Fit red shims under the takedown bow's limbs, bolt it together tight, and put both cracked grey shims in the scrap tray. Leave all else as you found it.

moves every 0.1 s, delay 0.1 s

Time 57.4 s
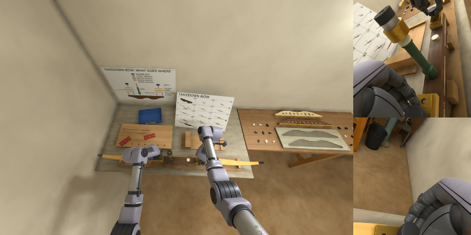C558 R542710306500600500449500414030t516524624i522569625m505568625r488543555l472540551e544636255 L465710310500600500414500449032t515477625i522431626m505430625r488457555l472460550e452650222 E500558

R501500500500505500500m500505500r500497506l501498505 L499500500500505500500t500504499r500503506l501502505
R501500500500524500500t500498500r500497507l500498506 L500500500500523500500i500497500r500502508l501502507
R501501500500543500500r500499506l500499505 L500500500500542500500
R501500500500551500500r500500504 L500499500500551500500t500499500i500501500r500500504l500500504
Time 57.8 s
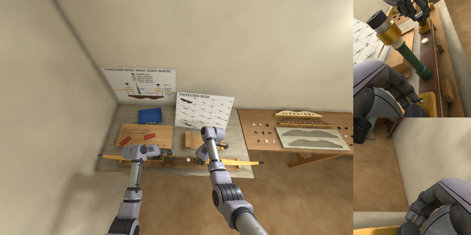C558 R542710306501600500424501435039t515520624i523574625m505573625r489540563l473537557e548640249 L465710310500600500402500478041t515481624i523425626m505426625r489460563l473462557e449649229 E500558

R501500499500554501500r500500503l500500502 L499499500500554500500
R500500499500552501500 L500500500499552500500
R500501499500553501500 L501500500499554500500r500500501
R500500500501554501500 L501499500500554500500
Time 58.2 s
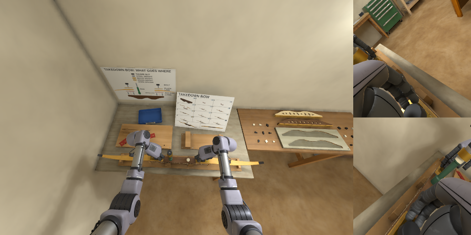C558 R542710306501600499400501506039t515520624i523574625m505573625r489540566l473537559e555649230 L465710310500600501415500553039t515480624i523426625m505426625r489460566l473462559e452640250 E500558

R500500499501554500500t500502500i500498500m500499500 L500499500500553501500t500499500i500502500m500501500
R500500498501554500500t500505500i500495500m500496500 L500499499499554501500t500496500i500504500m500504500
R500500500501549500500 L500499500499549501500i500504500
R500500500501530500500t500504500i500495500m500496500 L501499500500530501500t500497500i500504500m500504500
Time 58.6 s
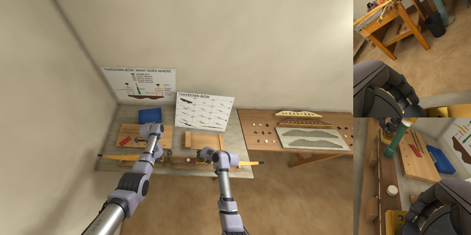C558 R542710306500600499432501574031t515524624i523570625m505570625r489540566l473537559e548652212 L464710310501600500475500597033t515477624i523430625m505429625r489460566l473462559e461627264 E500558

R500500500501510500500t500504500i500496500m500496500 L501499500500511501500t500497500i500504500m500504500
Rt500499500i500499500m500501500 Li500504500m500504500
R500500500501495500500t501516496i499492498m500494498r500501499l500500499 L500500501500495501500t500501500i500499500m500499500
R500500500500476500500t503531489i499485495m500487495r500500497l500500497 L500500500500476500500t502484496i499508498m500506498r500500498l500500499
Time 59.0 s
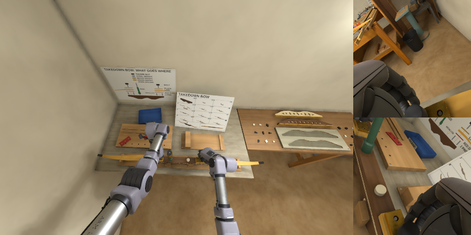C558 R542710306500600500437500578026t515526624i522568625m505568624r489540566l473537559e547652210 L465710310500600500482500598029t515476624i522432625m505432625r489460566l473462559e462626265 E500558

R500500500500457500500t504537483i498481493m500483493 L500500500500457500500t503474492i499513496m500511496r500500497l500500497
R500500501500448500500t504536484i498480493r500500497l500500498 L499500500500448500500t502478494i499512497m500509497r500500497
R500500501500448500500t504537483i498479493m500483493r500500497l500500498 L499500500500447499500t503476492i499514496m500509497r500500497l500500498
R500500501500446500500t504534486i498480494m500484494r500500497l500500498 L499500500500446499500t504474490i499516495m500510496r500500497l500500498
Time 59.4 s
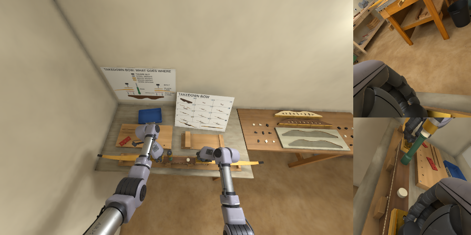C558 R542710306501600501402501520023t515529624i522567625m505566624r489540562l473538556e555650225 L465710310499600500423499564023t514472624i522433625m505435624r489460563l473462556e454637253 E500558

R499500500499447500500t503529489i499484495m500487495r500500497l500500498 L500500500500447499500t505470489i498519494m500513495r500500497l500500498
R499499500499446500500t502523492i499487496m500490496r500501497l500501498 L500500500500447499500m500514495r500500497l500500498
R499499500499446500500t502517495i499490498m500493498r500501497l500501498 L501499499501447500500t505470488r500499497l500499498
R499499500499448500500t502513496i499492498m500494498l500501498 L501499499501447500500t504474491i499515496m500510496r500499497l500499498
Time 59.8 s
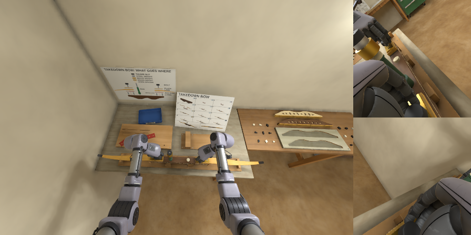C558 R542710306500600501416500446024t515528624i522567625m505566624r488541558l473538553e550642246 L465709310499600500400499493023t514472624i522433625m505436624r488459558l473462554e449647234 E500558

R499498500499451500500t501511497i499493498m500496499r500501498l500501498 L500499499501451499500t503480494i499512497m500507497l500499498
R499497499499470499500t501508498i500494498m500497499 L500498500501471499500t502485496i499509497m500505498r500499498l500499498
Rt501511498i499493499m500496499r500502499l500501499 Lt502489497i499507498m500503499
R500499500t502518495i499490497m500493497r500501500 Lt502493499i499506499m500502500r500498499l500499499
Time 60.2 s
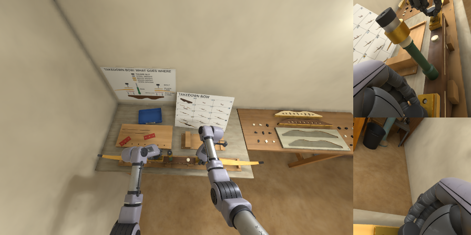C558 R542709306500600500449500414025t515527624i522567625m505567625r488542556l472539551e544636254 L464709310500600500414500449024t515473624i522433625m505435624r488458556l472460551e452650221 E500558

Rt502523492i499488496m500490496 L501500500500500500500t501496499i500504499m500500501r500499501
R500499500500500500500t502521493i499488496 Lt501492498i499507498m500502499r500500501
Rm500491497
Rt502522494i499487497m500490497 Lt501490498
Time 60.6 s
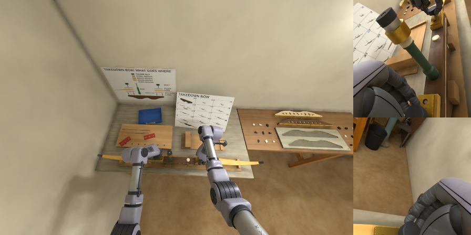C558 R542708306500600500449500414024t515528624i522566625m505566624r488543556l472540551e544636254 L465709310500600500414500449025t515474624i522433625m505435625r488457557l472460551e452650221 E500558

Rt502516496i499491498m500493498 Lt501492498i500505499
R500500500500499500500t501505499i500497499m500498499 L500500500500499500500t500498500i500501500m500501500
R500500500500498500500t500500499i500500499m500500499 L500500500500498500500t500501500i500499500m500499500
R500500500500497500500t500500499i500501500m500501500 L500500500500497500500
R500501500500496500500t500500499i500501500m500501500 L500500500500496500500t500501500i500499500m500499500
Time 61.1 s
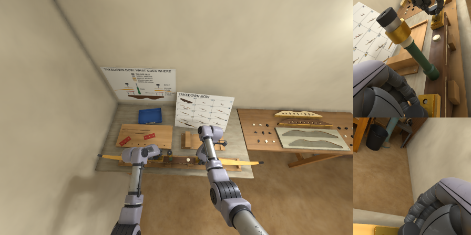C558 R542709306500600500450500413027t515526624i522568625m505567624r488543556l472540551e543636255 L465709310500600500415500447027t515475624i522432626m505434625r488457557l472460551e453650221 E500558

R500501500500495500500t500499500i500501500m500501500 L500500500500495500500t500501500i500499500m500499500
R499500500500495500500t500497501i500503500m500503500 L500500500500495500500t500503500i500497500m500496500
R500500500500495500500t500492501i501507500m500508500r500499503l500499503 L500501500500495500500t500506500i501493500m500491500r500501503l500501503
R500501500500496500500t500492500i501508500m500508500r500499505l501498505 L500501499500496500500t500507500i501492500m500490501r500501505l500501504
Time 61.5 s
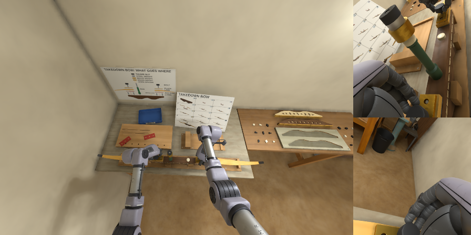C558 R542709306500600500457500410032t515523624i523570625m505570625r488543556l472540551e542635256 L465709310500600500419500441032t514478624i523430626m505431625r488458557l472460551e454650219 E500558

Rr500499505l501498505 L500501499500498500500r500501505l500501504
R500500500500499500500t500498500m500502501r500499505l500499505 Lr500501505l500501504
Rr500499505 Lm500499500r500501504l500501504
Rr500499504 Lr500501503
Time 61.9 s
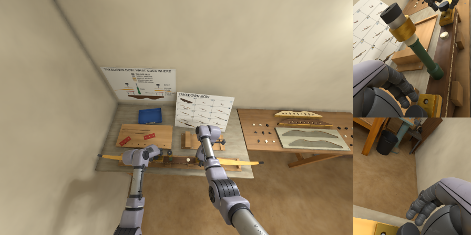C558 R542709306500600500459500409046t515516624i523577625m505577625r489541563l473537558e542635256 L465709310500600500421500439046t514483624i523423626m505423626r489459563l473462557e454651219 E500558

Rt500501500l500500501 Lt501498500i500501500m500501500l500501502
Ri500499500m500499500l500500501 Li500502500r500500501
R500500500500504500500t500501500 L500500500500502500500t500499500
R500501500500521500500 L500500500500513500500
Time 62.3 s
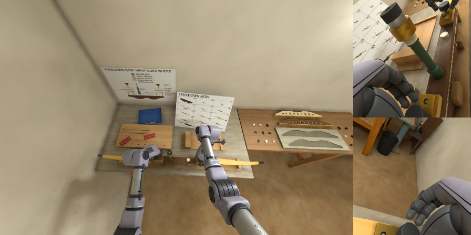C558 R542709306500600500459500409045t515517624i523577625m505576626r489540566l473538559e542635256 L465709310500600500421500439044t515482624i523424626m505424626r489460566l473463559e454651219 E500558

R501501500500538500500i500499500 L500498501500520500500t500502500i500498500m500498500
R501500500500546500500 L500489501500515500500
R500497499500543500500t500498500i500502500m500502500 L499481499500505500500t500502500i500498500
R500487499500527501500 L498479496500499500500
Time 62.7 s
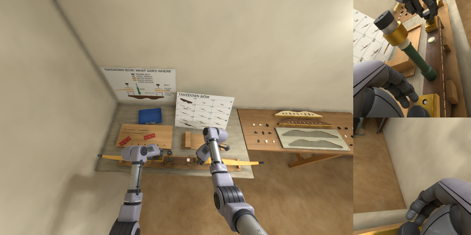C558 R542709306501600500418501442043t515517624i523576625m505576626r489540566l473538559e550642245 L465706310500600500410500457046t515484624i523423626m505422626r489460566l473463559e451650223 E500558

R499477499500512501500 L496480493500496500500t500502500i500498500m500499500
R499473499500507501500 L491482488499492500500t500504500i500496500m500496500
R498476496500509501500 L488485484499490500500
R498478494500513500500 L491492488500493500500
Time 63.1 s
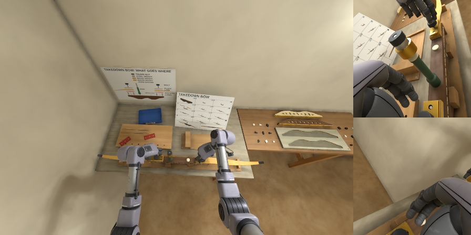C558 R542700305500600500408500461047t515516624i523578625m505578626r489540566l473538559e552645239 L462698306500600500414500449052t515487624i524420626m505419626r489460566l473463559e451651216 E500558

R497482493499514500500 L497498496
R498488496499509501500
R500496499500503501500
hold
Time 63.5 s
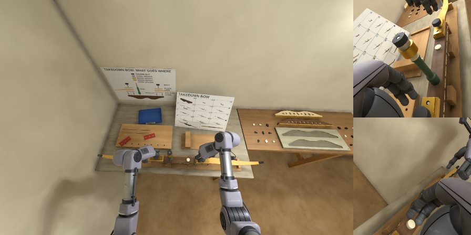C558 R541693303500600500403500475047t515516624i523578625m505578626r489540566l473538559e553647234 L460697304500600500416500446055t515488624i524418626m505418626r489460566l473463559e450651214 E500558

R500501500500500500500
B500499501
B503495506
B509487515
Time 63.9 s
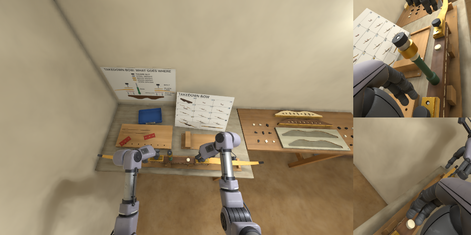C558 R541693303500600500403500475047t515516624i523578625m505578626r489540566l473538559e553647235 L460697304500600500416500446055t515488624i524418626m505418626r489460566l473463559e451651214 E500558

B515478525
B521469535
R501499501 B526462543
B530456550
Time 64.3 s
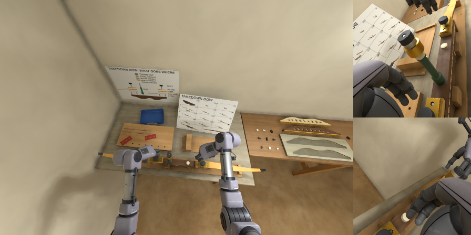C558 R544700303500600500404500473047t515516624i523578625m505578626r489540566l473538559e559654237 L463703302500600500417500444055t515488624i524418626m505418626r489460566l473463559e458658213 E500558

B534452556
B538447562
B540445564
B541443567
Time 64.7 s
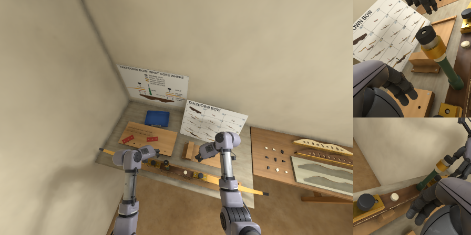C558 R542694310500600500405500470047t515516624i523578625m505578626r489540566l473538559e560648245 L462698306500600500419500441055t515488624i524418626m505418626r489460566l473463559e460652217 E500558

B540445565
B540446564
B537449560
B534453555
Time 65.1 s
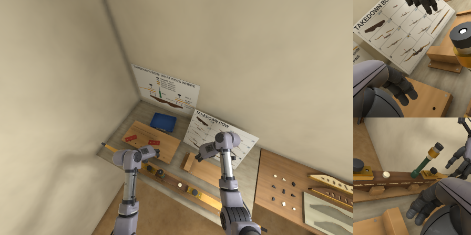C557 R541696308500600500404500470047t515516624i523578625m505578626r489540566l473538559e558650243 L460699305500600500419500442055t515488624i524418626m505418626r489460566l473463559e457654216 E500558

B529459548
B525464541
B518472532
B513481522
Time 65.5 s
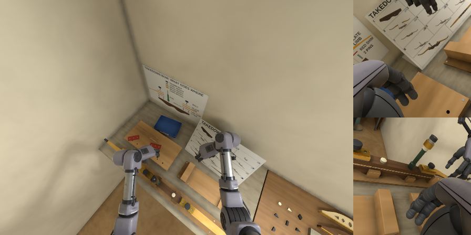C558 R545698303500600500403500474047t515516624i523578625m505578626r489540566l473538559e558652235 L464701303500600501416500445055t515488624i524418626m505418626r489460566l473463559e456656213 E500558

B507489513
hold
hold
hold
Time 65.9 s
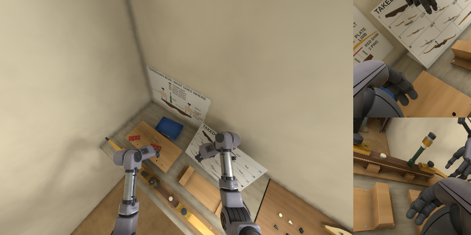C558 R541698303500600500403500475047t515516624i523578625m505578626r489540566l473538559e554652234 L461701303500600500416500445055t515488624i524418626m505418626r489460566l473463559e451656213 E500558

hold
hold
hold
L487501491500494500500
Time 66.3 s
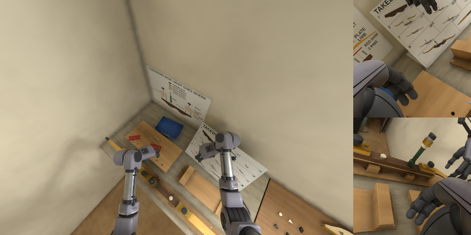C558 R541698303500600500403500475047t515516624i523578625m505578626r489540566l473538559e554652234 L461701303500600500416500445055t515488624i524418626m505418626r489460566l473463559e452656213 E500558

L474502483500488500500
L468504478500485500500
L468503479500485500500
L469503479500485500500
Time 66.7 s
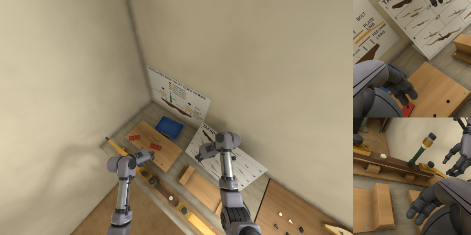C558 R541698303500600500403500475047t515516624i523578625m505578626r489540566l473538559e554652234 L451702296500600500427500432055t515488624i524418626m505418626r489460566l473463559e442657201 E500558

L471503480500486500500
L482502487500491500500
hold
hold
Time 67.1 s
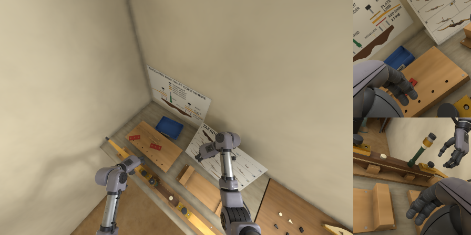C558 R541698303500600500403500475047t515516624i523578625m505578626r489540566l473538559e554652234 L441703289500600500439500421055t515488624i524418626m505418626r489460566l473463559e434656192 E500558

hold
L499513501
L499525502
L500527501
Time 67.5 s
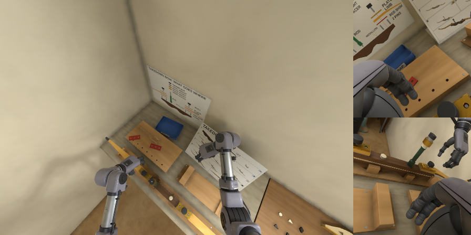C558 R541698303500600500403500475047t515516624i523578625m505578626r489540566l473538559e554652234 L441707290500600500439500421055t515488624i524418626m505418626r489460566l473463559e434656193 E500558

L500524501
L500520501
L500516501
L501515500
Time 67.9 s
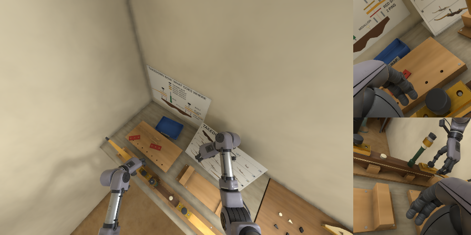C558 R541698303500600500403500475047t515516624i523578625m505578626r489540566l473538559e554652234 L441717290500600500439500421055t515488624i524418626m505418626r489460566l473463559e435656194 E500558

L501514499
L500509499
hold
hold
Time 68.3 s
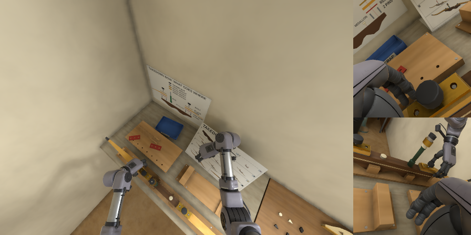C558 R541698303500600500403500475047t515516624i523578625m505578626r489540566l473538559e554652234 L441721290500600500439500421055t515488624i524418626m505418626r489460566l473463559e436656195 E500558

Lt500497500i500502500m500502500
Lt500494500i500505500m500506500
Lt500491500i499508500m500509500
Lt500490500i499510500m500510500
Lt500496500i499506500m500506500
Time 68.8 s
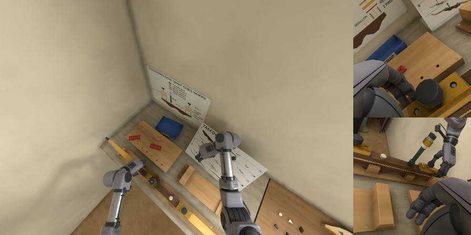C558 R541698303500600500403500475047t515516624i523578625m505578626r489540566l473538559e554652234 L441721290500600500439500421041t515481624i523425626m505425626r489460566l473463559e436656195 E500558

Lt500502500i500502500m500501500
Lt501484496i499508498m500508497r500500499l500500499
Lt503466489i499517495m500516493r500500497l500500498
L500499500t505457481i498523492m500521490l500500497
L500495501t505460483i498521493m500520492r500500497
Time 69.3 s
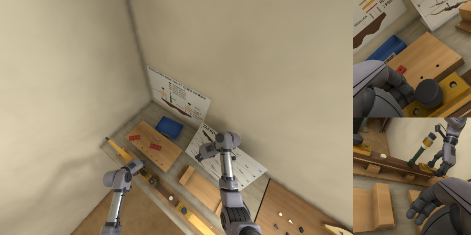C558 R541698303500600500403500475047t515516624i523578625m505578626r489540566l473538559e554652234 L441721290500600500439500421032t514477624i523430625m505430625r489460564l473463558e436656195 E500558

L500492501t505465487i498519494m500519493r500500497l500500498
Lt504473491i499516496m500515495l500500498
Lt503476493i499513497m500513496r500500497l500500498
L500499500t503481495i499510498m500510497l500500498
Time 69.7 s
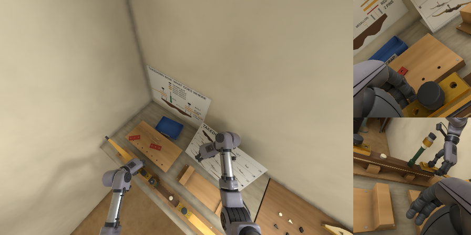C558 R541698303500600500403500475047t515516624i523578625m505578626r489540566l473538559e554652234 L441719290500600500439500421032t515477624i523430625m505430625r489460560l473463555e436656195 E500558

Lt502486497i499508498m500508498r500499497l500499498
L500500500t502490498i499506499m500506499l500499498
L500503500t501490498r500499498
L500506500t501491498m500505498
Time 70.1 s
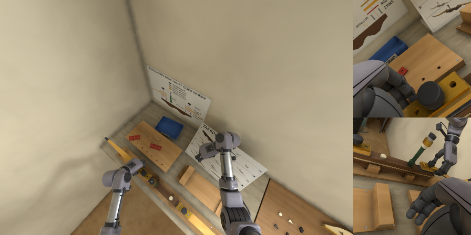C558 R541698303500600500403500475047t515516624i523578625m505578626r489540566l473538559e554652234 L441720290500600500439500421034t515478624i523429625m505430626r488459557l473462552e436656195 E500558

Lt500497499i500502499m500502499r500500501
L500502500t499500500i500499500m500499500l500500501
Lt500499500
Lt500500501i500499500m500499500
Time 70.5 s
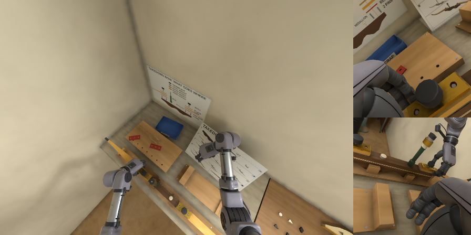C558 R541698303500600500403500475047t515516624i523578625m505578626r489540566l473538559e554652234 L441721290500600500439500421036t515480624i523429625m505429625r488459558l473462553e436656195 E500558

L500500500t500501500i500499500m500499500
Lt500502500i500497500m500497500
Lt500506499i501494500m500494500r500501502l500501502
Li501494500m500493500r500501505l500501504
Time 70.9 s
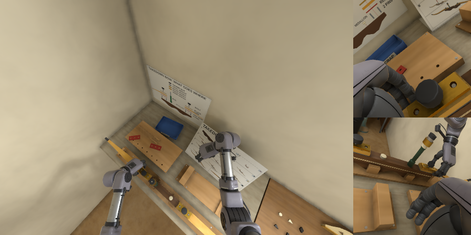C558 R541698303500600500403500475047t515516624i523578625m505578626r489540566l473538559e554652234 L441721290500600500439500421040t515481624i523426625m505426626r488459558l473462553e436656195 E500558

Lt500504500r500501506l500500505
Lt500501500i500498500r500500505
Lr500500503l500500502
L500498500
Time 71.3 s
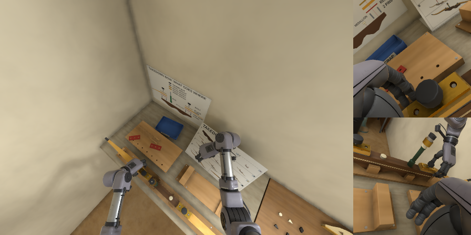C558 R541698303500600500403500475047t515516624i523578625m505578626r489540566l473538559e554652234 L441721290500600500439500421050t515486624i523421625m505420626r489460565l473462558e436656195 E500558

L500487500r500500501l500500501
L500476500
L500471501
L501472503t500498501i500502500m500502500
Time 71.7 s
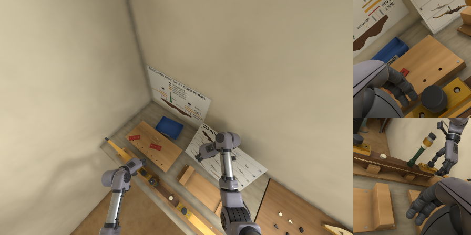C558 R541698303500600500403500475047t515516624i523578625m505578626r489540566l473538559e554652234 L441715290500600500439500421050t515486624i523421625m505420626r489460566l473462559e435656193 E500558

L506477514499502500500t501495500m500503499
L511483527499503500500t501485498i499507499m500508498r500500498l500500498
L516489539500504500500t500498500i500501500m500501500r500501500l500501500
L517493539500504500500t500503500r500500501l500500501
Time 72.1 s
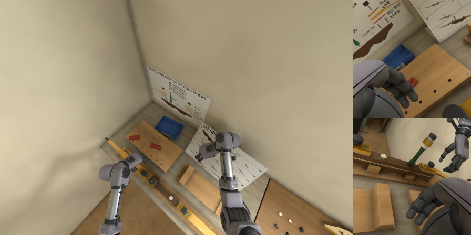C559 R541698303500600500403500475047t515516624i523578625m505578626r489540566l473538559e554652234 L444706298500600500437500423036t515477623i523426625m505426624r489460565l473462558e439657204 E500558

L511496526l500500501
hold
L500500499
hold
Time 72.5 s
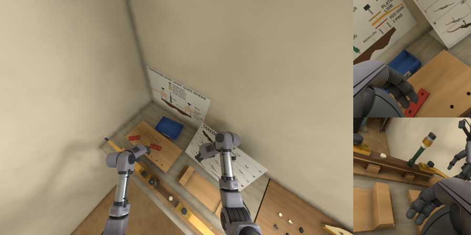C558 R541698303500600500403500475047t515516624i523578625m505578626r489540566l473538559e554652234 L447704307500600499434499425044t515482624i523423625m505423625r489460566l473462560e442657211 E500558

B499501501
B490501510
B476502524
B465502535
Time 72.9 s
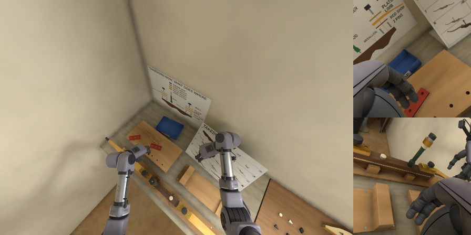C557 R540695301500600500404500474047t515516624i523578625m505578626r489540566l473538559e553650230 L447701304500600500435500424044t515483624i523423625m505423625r489460566l473462560e442654205 E500558

B464502535
B474501525
hold
hold
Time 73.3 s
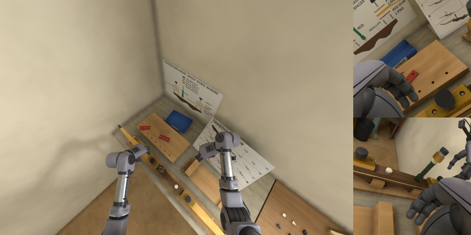C558 R539698299500600500403500474047t515516624i523578625m505578626r489540566l473538559e552652231 L445704302500600499435499424044t515483624i523423625m505423625r489460566l473462560e441656208 E500558

hold
hold
hold
hold
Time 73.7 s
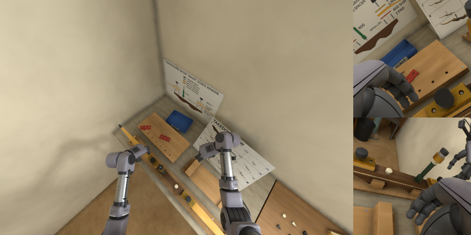C557 R541695301500600500403500475047t515516624i523578625m505578626r489540566l473538559e554649232 L448701305500600500434499425044t515483624i523423625m505423625r489460566l473462560e442654210 E500558

hold
L499500500
hold
hold
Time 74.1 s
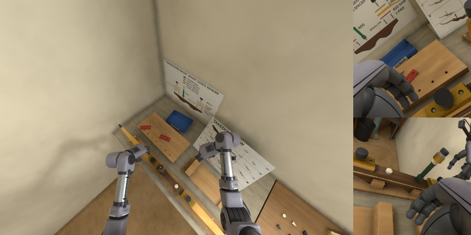C558 R544697300500600500403500475047t515516624i523578625m505578626r489540566l473538559e556651231 L450703305500600500434499425044t515483624i523423625m505423625r489460566l473462560e444656210 E500558

hold
L519504495501506499500i500501500m500501500
L536509491501512499500
L535514492500511500500
L518516496500507500500
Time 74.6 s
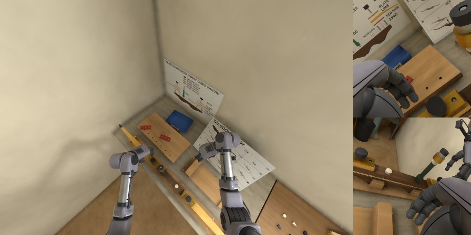C557 R542695301500600500403500475047t515516624i523578625m505578626r489540566l473538559e554649232 L457704303501600500426501432044t515483624i523424625m505424625r489460566l473462560e450654210 E500558

L505518499
L501518499
L501512500
L500504500
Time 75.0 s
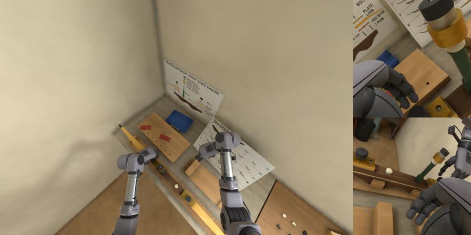C557 R542695301500600500403500475047t515516624i523578625m505578626r489540566l473538559e554649232 L460711302501600500424501435043t515483624i523424625m505424625r489460566l473462560e451653210 E500558

hold
hold
L500500500500518500500t500499500i500502500m500502500
L500500500500537500500t500497500
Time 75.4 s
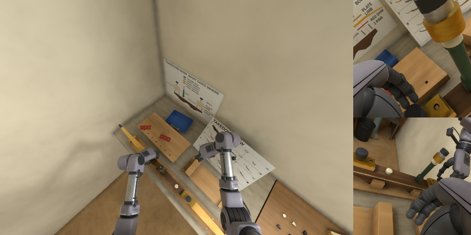C558 R544697300500600500403500475047t515516624i523578625m505578626r489540566l473538559e556651231 L463713302501600500422501438043t515483624i523424625m505424625r489460566l473462560e452655212 E500558

L499499502500545500500t501486498i499507499m500506498r500500498l500500498
L500500500500546500500t500498500i500501500m500501500r500500499l500500501
L500500500500546500500r500501500l500500501
L500499500499546500500t499505501i500500501m500500501r500500501l500500501
